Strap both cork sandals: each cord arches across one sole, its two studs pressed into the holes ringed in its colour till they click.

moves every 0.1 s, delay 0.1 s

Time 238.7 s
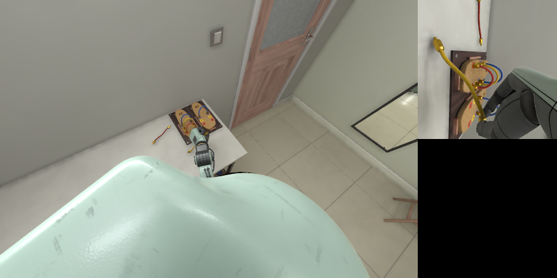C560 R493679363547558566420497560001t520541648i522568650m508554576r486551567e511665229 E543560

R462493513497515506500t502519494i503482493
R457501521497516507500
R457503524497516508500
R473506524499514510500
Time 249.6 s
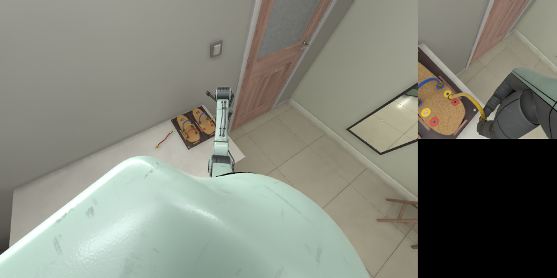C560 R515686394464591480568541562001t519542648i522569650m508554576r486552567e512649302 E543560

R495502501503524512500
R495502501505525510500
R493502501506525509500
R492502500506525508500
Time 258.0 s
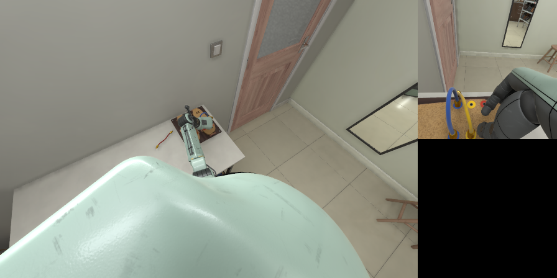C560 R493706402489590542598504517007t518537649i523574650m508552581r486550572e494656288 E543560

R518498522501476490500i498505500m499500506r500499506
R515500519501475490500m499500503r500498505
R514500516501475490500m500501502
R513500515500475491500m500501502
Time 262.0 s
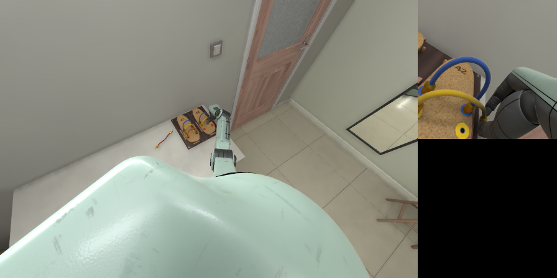C560 R506719427497598521469479593003t519540649i521571651m508553589r486548579e514645307 E543560

Rt501511496i501489496m500500497r500501497
Rt502518494i503482493m500500496r500500496
Rt502519493i503482493
R500498500t502519493i503482493m500500496r500500497
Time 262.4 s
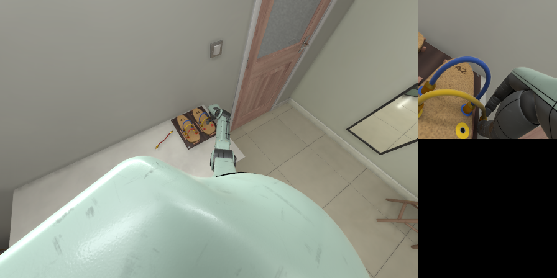C560 R506719427497598521469479593001t519542648i522569650m508553586r486549576e514645307 E543560

R500496499m500500496r500500497
R499492499t502519494m500500496r500500497
R499489499m500500496r500501497
R499490499m500500496r500501497
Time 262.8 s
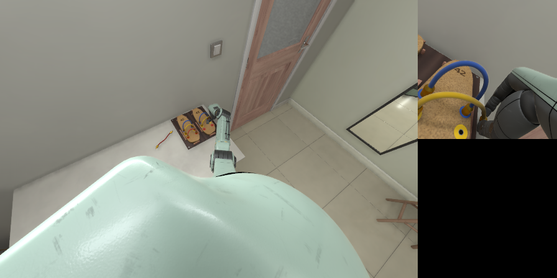C560 R506717427497598521469479593000t519542648i521569650m508553582r486549572e514646305 E543560

R499495499
Rm500500497r500501497
hold
Rm500501498r500501498
R501497500499503502500
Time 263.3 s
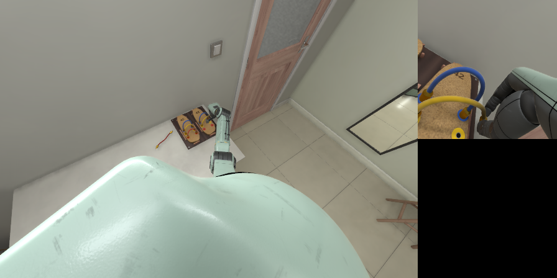C560 R505715427497598521469479593000t519542648i521569650m508553577r486550568e513646304 E543560

R501492499498508506500
R501488496496512510500
R502487492495516513500
R501487489494518514500
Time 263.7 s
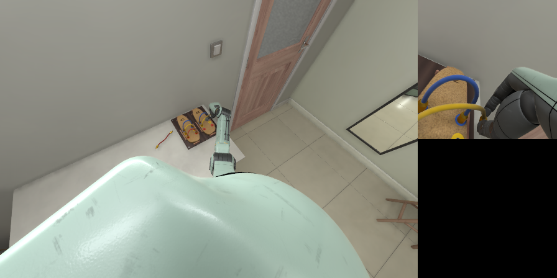C560 R505712426490598519481480596001t519542648i521569650m508554576r486551568e513648303 E543560

R500489484493519514500
R498493482494518514500
R496500481494517514500
R495505485494514512500
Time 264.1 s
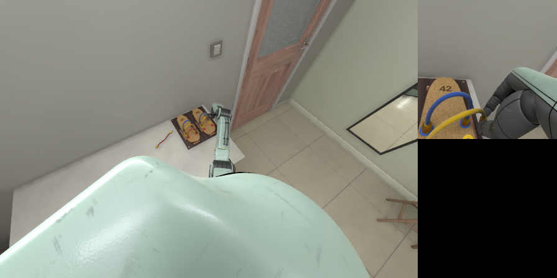C560 R505707419474595515513488598001t519542648i521569650m508554576r486551568e512653295 E543560

R496507491496510508500
R498506496498506505500
R499503498499503502500
hold
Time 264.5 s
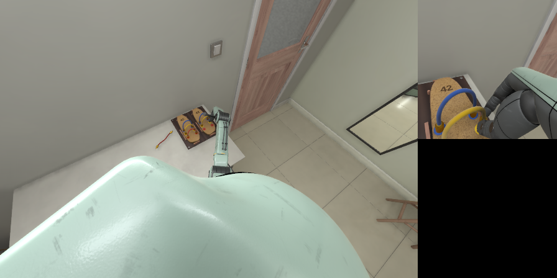C560 R503709414463592514530497595001t519542648i521569650m508554576r486551568e512655291 E543560

Rt503519493r500501500
hold
R500501500502500500500
R500502498505500501500
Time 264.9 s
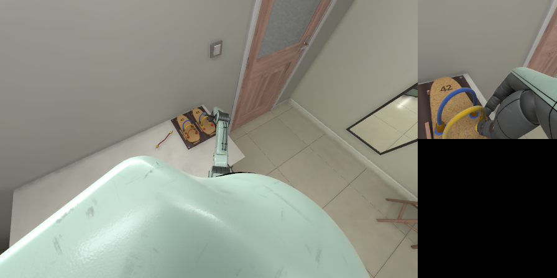C560 R503709414463592515531497595001t519542648i521570650m508554576r486551567e511655290 E543560

R500503497506500501500
R501503499
R500505500
R500505500
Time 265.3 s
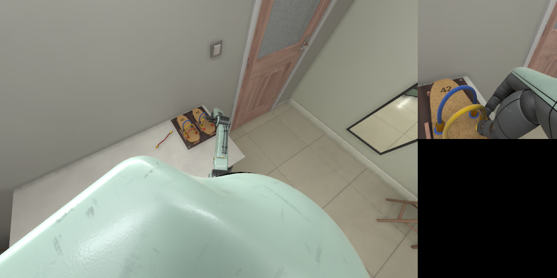C560 R503710414462590520531491595001t519542648i521570650m508554576r486552567e511657287 E543560

R500505500
R500505500
R500504499
hold
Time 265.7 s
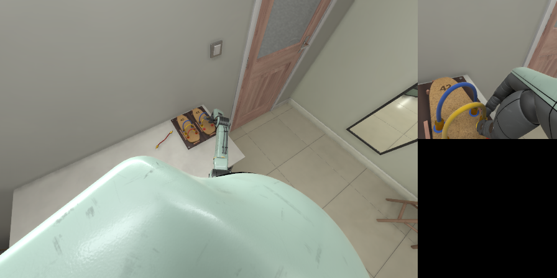C560 R503712414462590521531491595001t519542648i521570650m508554576r486552568e512657287 E543560

hold
R499507500t504522492i504478491
R499510499t504527490i505474489
R500511499t504528489i505473488
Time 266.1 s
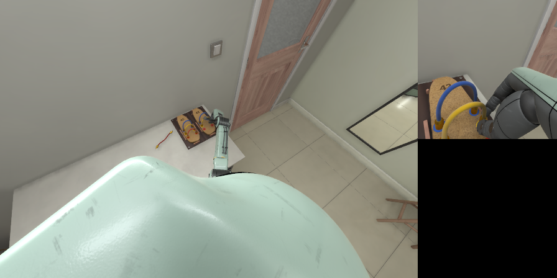C560 R503713414462590521531491595001t520542648i521570650m508554576r486552568e511657288 E543560

R500513498
R499511499
R499509499
hold
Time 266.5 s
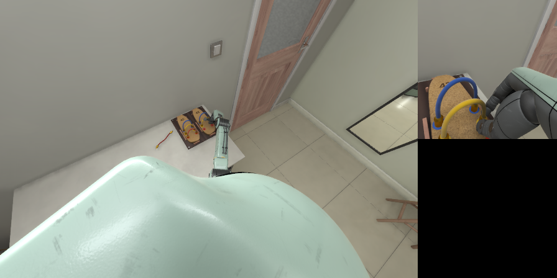C560 R503715415462590521531491595000t521542648i523569650m508554576r486552568e512657288 E543560

hold
R499505500t501514495i501486495
R500501500t500501500i500499500
R500500500t500499500i500501500
R502500499
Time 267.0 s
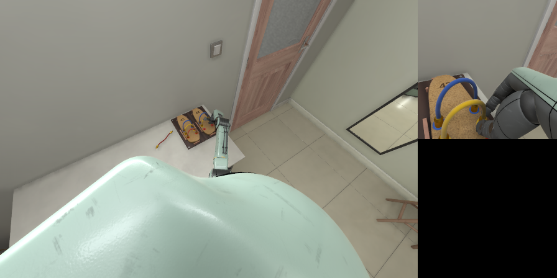C560 R503714414462590521531491595002t520541649i522570650m508554576r486552568e512656288 E543560

R511493494501498498500t500500499i500501500
R518484489501497495500
R502471488502495492500t500495500i500505500m500499502r500499502
R478461489503493489500t499494501i499506500m500501504r500498506
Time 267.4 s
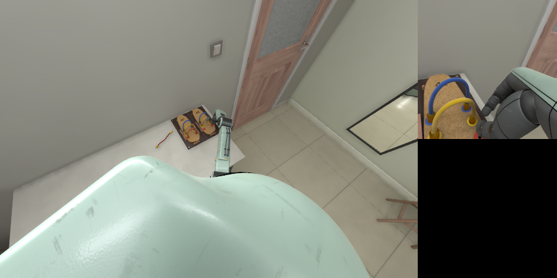C560 R507710411466592520527489596003t521540648i522572650m508554576r486552568e512658285 E543560

R459462489503492488500m500500506r500497508
R448469488503492488500i499502500m500499504r500498508
R444479488503491486500m500497506r500499506
R444489488503490484500i499500500m500498505
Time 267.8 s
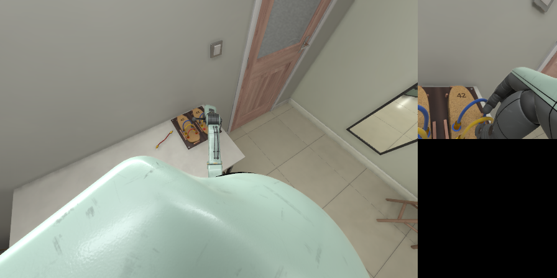C560 R490695406482596522513480597011t520535649i521577650m508553582r486548577e507660279 E543560

R446496488504488483500m500499505
R448500488505487482500r500500501
R450502488505487480500m500501502
R452504489504486479500m500501502
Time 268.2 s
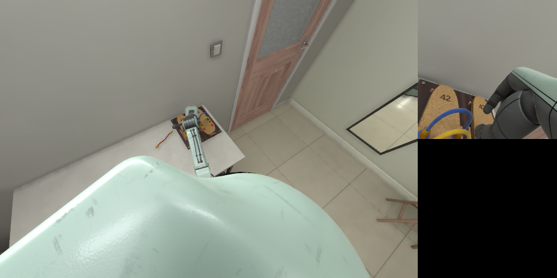C560 R467693401505596528489473596011t520535649i520578650m508551588r486548579e499661276 E543560

R455505489504486479500
R457506489505486479500
R459510489505486479500
R461514490504487479500
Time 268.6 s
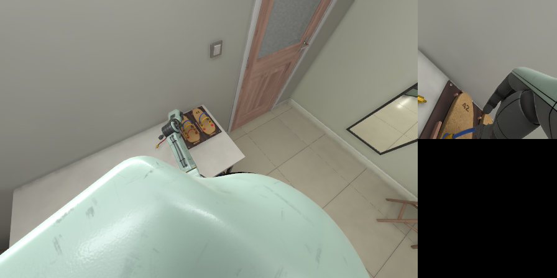C560 R448695396529588538460475588011t520535649i520578650m508552589r486548580e491660275 E543560

R463519491504487479500
R465523491504486479500
R467525491504487479500
R470524491504488480500
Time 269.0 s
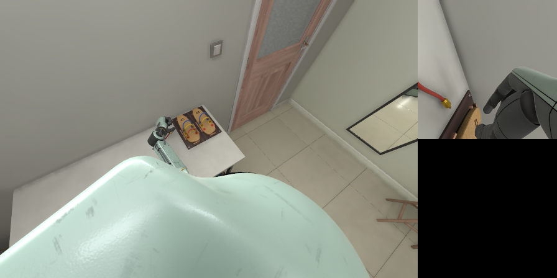C560 R433704393548572551437488577011t520535649i520578650m508552589r486548580e483658276 E543560

R476521492503490484500
R483516495502492489500
R491508498501495494500
hold
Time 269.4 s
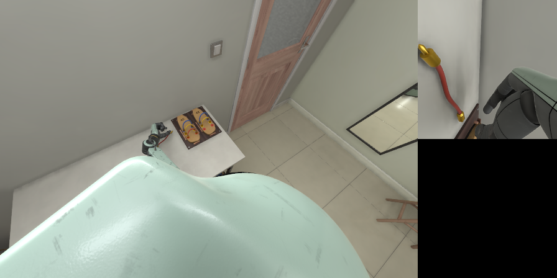C560 R424711391555557561426500567011t520535649i520578650m508552589r486548580e476655278 E543560

hold
hold
R502512501500502500500
R502524503500503500500
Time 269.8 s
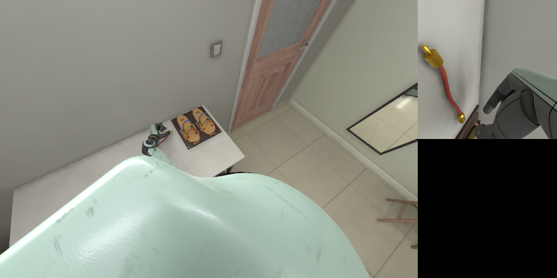C560 R423712391555557561425500567011t520535649i520578650m508552589r486548580e475655278 E543560

R502525505500502500500
R503520505
R504514503
R503509502
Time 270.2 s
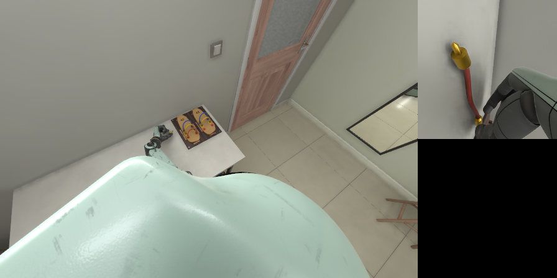C560 R425722392557557559427501569011t520535649i520578650m508552589r486548580e471652282 E543560

hold
R500501500
Rt500502500i500497500
Rt500505500i501494500
Rt500505500i501494500
